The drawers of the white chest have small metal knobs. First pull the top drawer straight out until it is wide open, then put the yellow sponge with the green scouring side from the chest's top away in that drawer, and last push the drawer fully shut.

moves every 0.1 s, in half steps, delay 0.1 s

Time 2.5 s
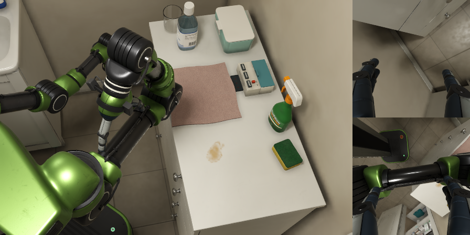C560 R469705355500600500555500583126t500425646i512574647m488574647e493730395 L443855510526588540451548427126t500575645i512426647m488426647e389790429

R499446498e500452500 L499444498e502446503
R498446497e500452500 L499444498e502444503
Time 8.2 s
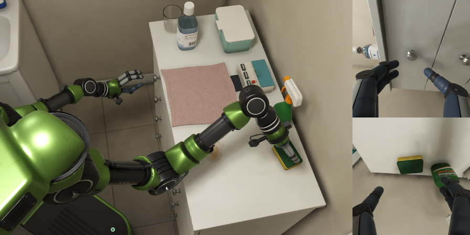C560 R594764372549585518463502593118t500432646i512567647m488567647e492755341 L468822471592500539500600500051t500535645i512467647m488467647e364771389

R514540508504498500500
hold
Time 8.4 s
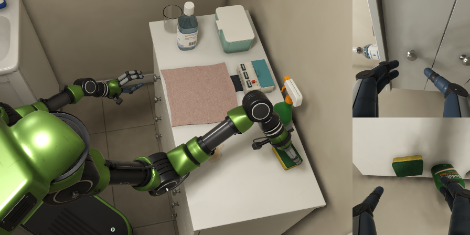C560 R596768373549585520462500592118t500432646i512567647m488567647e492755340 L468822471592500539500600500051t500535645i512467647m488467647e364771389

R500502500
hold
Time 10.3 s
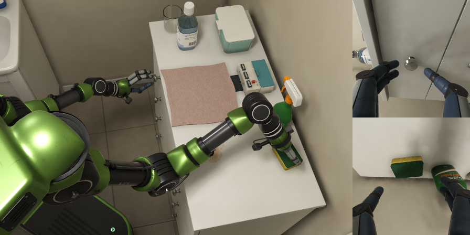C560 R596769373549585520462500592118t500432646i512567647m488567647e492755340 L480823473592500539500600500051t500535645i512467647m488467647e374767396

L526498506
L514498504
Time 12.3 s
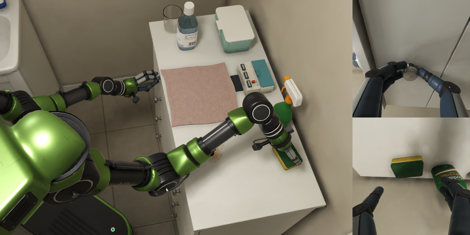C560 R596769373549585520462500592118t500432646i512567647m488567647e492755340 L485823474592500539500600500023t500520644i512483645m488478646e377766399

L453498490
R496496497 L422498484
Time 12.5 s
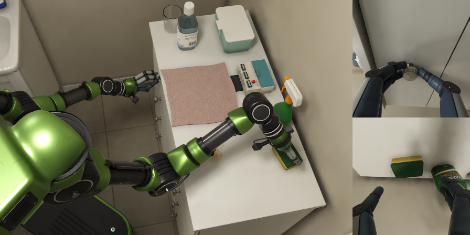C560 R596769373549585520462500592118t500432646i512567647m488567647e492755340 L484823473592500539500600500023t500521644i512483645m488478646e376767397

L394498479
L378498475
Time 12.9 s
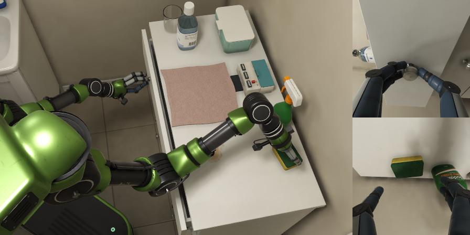C560 R596768373549585520462500592118t500432646i512567647m488567647e492755340 L468823470592501539499600500023t500520644i512483645m488478646e363771387

L382498477
L382498477
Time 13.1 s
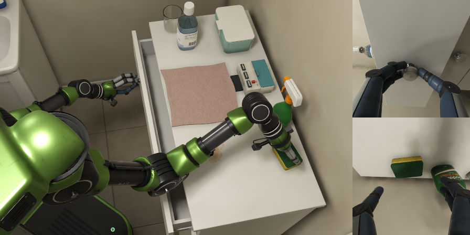C560 R596768373549585520462500592118t500432646i512567647m488567647e492755340 L458823468592501539499600500023t500520644i512483645m488478646e357772381

R497498499 L379498476
L379498476
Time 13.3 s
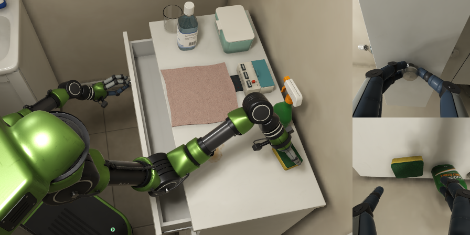C560 R596769373549585520462500592118t500432646i512567647m488567647e492755340 L449823466592501538499600500023t500520644i512483645m488478646e353772376

R496496500 L379498476
L379498476
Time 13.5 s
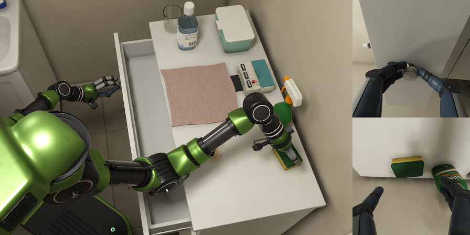C560 R596769373549585520462500592118t500432646i512567647m488567647e492755340 L438823464592501538499600500023t500520644i512483645m488478646e350772370

L382498477
L382498477
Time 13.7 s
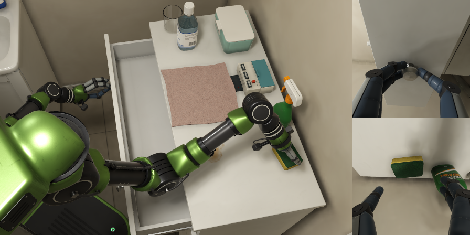C560 R596769373549585520462500592118t500432646i512567647m488567647e492755340 L429823462592501538499600500023t500520644i512483645m488478646e350771365

L387498479
L395498481
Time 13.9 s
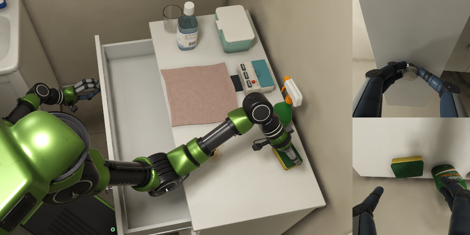C560 R596769373549585520462500592118t500432646i512567647m488567647e492755340 L419823460592501538499600500023t500520644i512483645m488478646e350771360

L415498483
L439498489
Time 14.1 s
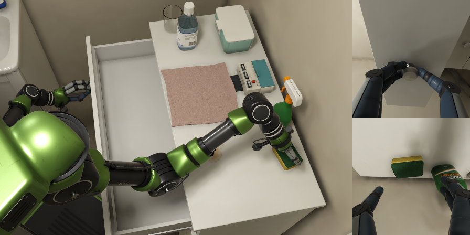C560 R596769373549585520462500592118t500432646i512567647m488567647e492755340 L410823459592500539500600500023t500520644i512483645m488478646e352770358

L462498494
hold
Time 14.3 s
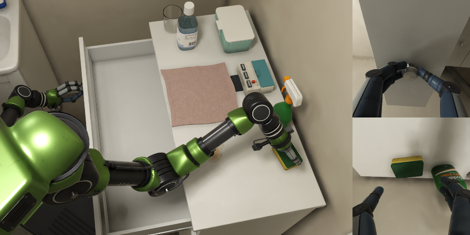C560 R596768373549585520462500592118t500432646i512567647m488567647e492755340 L405823458592500539500600500023t500520644i512483645m488478646e353770357

hold
L496498500
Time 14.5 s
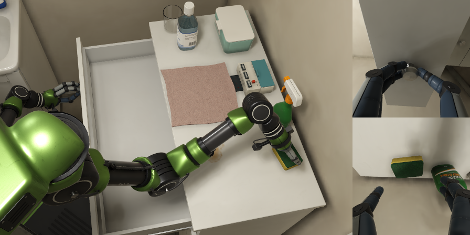C560 R596769373549585520462500592118t500432646i512567647m488567647e492755340 L404823457592500539500600500023t500520644i512483645m488478646e353770357

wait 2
R503522498t500502501i500498501m500498501
R511548496t500504501i500497501m500497501
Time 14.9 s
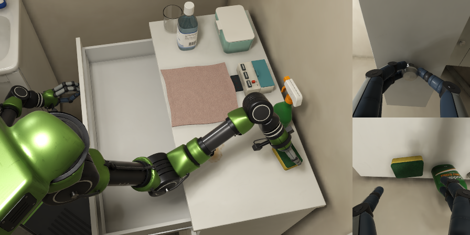C560 R596769373549585520462500592118t500432646i512567647m488567647e492755340 L404823457592500539500600500023t500520644i512483645m488478646e353770357

R516572496500498500500t500501500i500499500m500499500
R519578496501496497500t500502500i500498500m500498500
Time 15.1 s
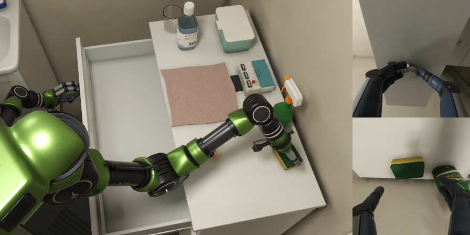C560 R597773373549585520462500592114t500434646i512565647m488565647e492756339 L404823457592500539500600500023t500520644i512483645m488478646e353770357

R518572499
R515562503t500498500i500501500m500501500
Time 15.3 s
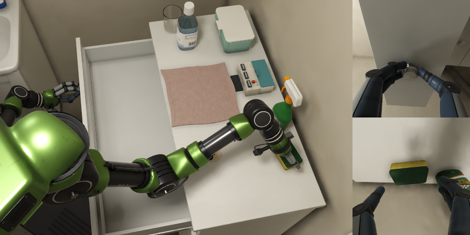C560 R599781373549585521461500592112t500435646i512564647m488564647e491757339 L404823457592500539500600500023t500520644i512483645m488478646e353770357

R509546504t500499499i500501499m500501499
R506532503500500500500
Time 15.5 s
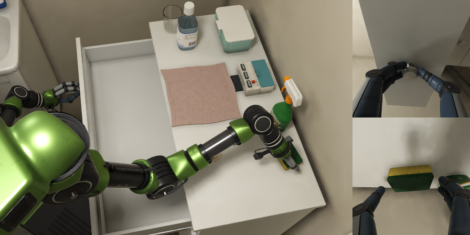C560 R601786373549585521460500592114t500434646i512565647m488565647e491756339 L404823457592500539500600500023t500520644i512483645m488478646e353770357

R502518503
hold
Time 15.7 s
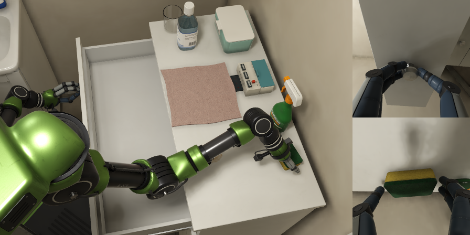C560 R602789373549585521460500592113t500434646i512565646m488565646e491756339 L404823457592500539500600500023t500520644i512483645m488478646e353770357

R497500499
R497496499t500504500i500495500m500495500
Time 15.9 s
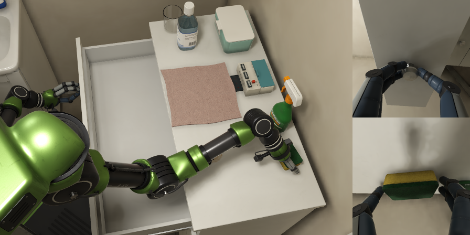C560 R602790374549585521460500592113t500434645i512565646m488565646e491756339 L404823457592500539500600500023t500520644i512483645m488478646e353770357

Rt500512500i500487500m500487500
Rt500512500i500487500m500487500
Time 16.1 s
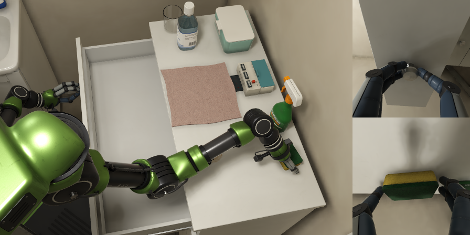C560 R602790374549585521460500592108t500437645i512562646m488562646e491756339 L404823457592500539500600500023t500520644i512483645m488478646e353770357

Rt500512500i500487500m500487500
Rt500512500i500487500m500487500
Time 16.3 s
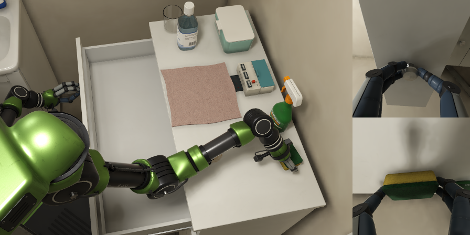C560 R602790374549585521460500592091t500445645i512553646m488553646e491756339 L404823457592500539500600500023t500520644i512483645m488478646e353770357

Rt500512500i500487500m500487500
Rt500501500i500499500m500499500
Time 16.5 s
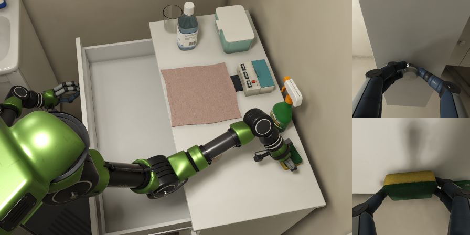C560 R602790374549585521460500592081t500450645i512548646m488547646e491756339 L404823457592500539500600500023t500520644i512483645m488478646e353770357

Rt500504500i500497500m500497500
R497494499t500505500i500496500m500497500
R494478497
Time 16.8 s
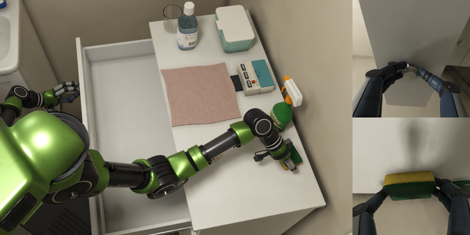C560 R602790374549585521460500592080t500450645i512548646m488547646e491756339 L404823457592500539500600500023t500520644i512483645m488478646e353770357

R487458493
R479432491
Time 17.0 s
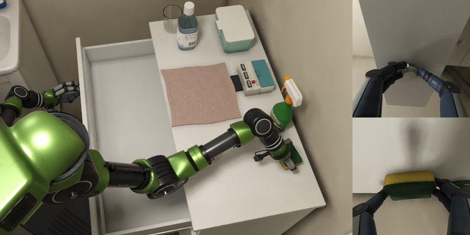C560 R601788374549585521460500592078t500451645i512547646m488546646e491756339 L404823457592500539500600500023t500520644i512483645m488478646e353770357

R475418489
R476418490
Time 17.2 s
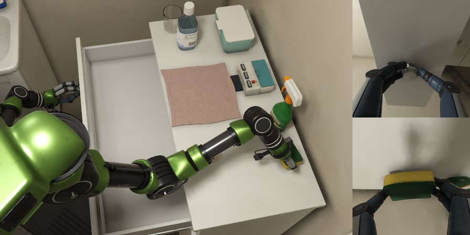C560 R600782373549585521460500592078t500451645i512546646m488546646e491757338 L404823457592500539500600500023t500520644i512483645m488478646e353770357

R479430491
R485454494
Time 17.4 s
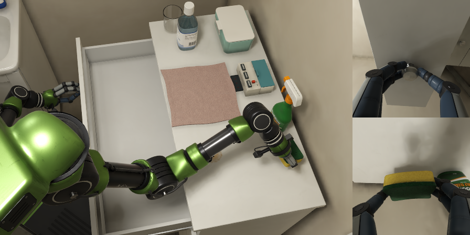C560 R598775372549585521460500592078t500451645i512546646m488546646e491757339 L404823457592500539500600500023t500520644i512483645m488478646e353770357

R492476498
hold
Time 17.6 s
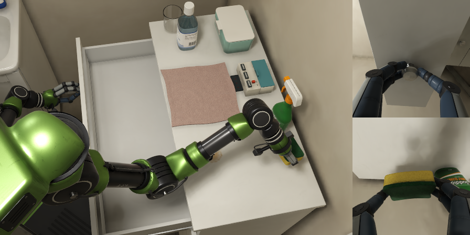C560 R597772371549585521460500592078t500451645i512546646m488546646e491756339 L404823457592500539500600500023t500520644i512483645m488478646e353770357

hold
hold
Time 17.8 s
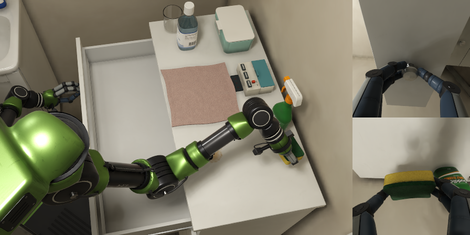C560 R597771372549585521460500592078t500451645i512546646m488546646e491756339 L404823457592500539500600500023t500520644i512483645m488478646e353770357

R470504496497500499500
R441510497496498500500
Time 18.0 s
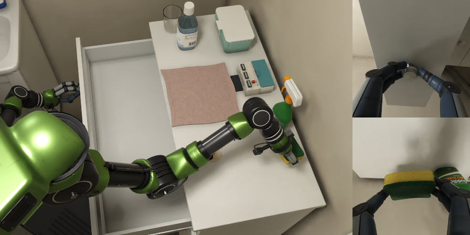C560 R596772372549585521460500592078t500451645i512546646m488546646e491757339 L404823457592500539500600500023t500520644i512483645m488478646e353770357

R403518504493494499500
R384520517493490499500
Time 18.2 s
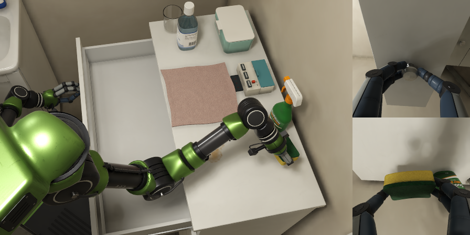C560 R589773371549585520459502591078t500451645i512546646m488546646e485760337 L404823457592500539500600500023t500520644i512483645m488478646e353770357

R373520539496484500500
R375518554496482500500
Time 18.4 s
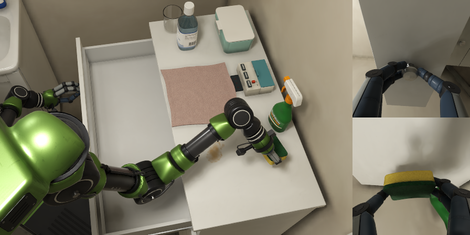C560 R579775374548585520456504590078t500451645i512546646m488546646e478764336 L404823457592500539500600500023t500520644i512483645m488478646e353770357

R381514569498480501500
R386512578498480501500
